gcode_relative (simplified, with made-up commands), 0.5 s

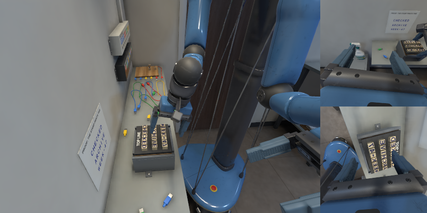R 443 155 154, 25 -9 -96, 90 -35 26, 94. L 402 455 292, 84 -33 -42, -43 -89 -16, 94. Base. Camera 620 514 552, -32 -74 -59, -91 42 -3

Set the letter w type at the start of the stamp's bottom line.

T1 G91 G1 X-9.7 Y5.4 Z18.0 A-1.8 B0.8 C7.9 S94.0
